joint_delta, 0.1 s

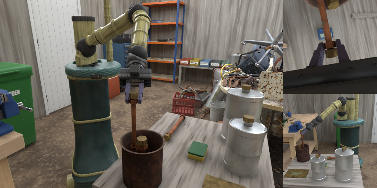R joints -52 60 -52 96 -154 5 -150, 733 119 291, 80 -29 -53, 34 94 0, 29. Torso joints 692. Camera 1297 -23 500, -91 27 -31, 29 96 0

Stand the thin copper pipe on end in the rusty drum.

R513548526498515540516471
